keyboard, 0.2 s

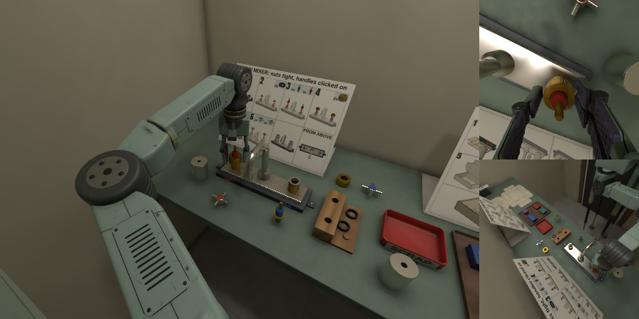R -14 447 559, 0 100 0, -100 0 8, 48. Base. Head 31 40. Camera 523, 0 64 77, 100 0 0

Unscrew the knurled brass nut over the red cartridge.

> x23
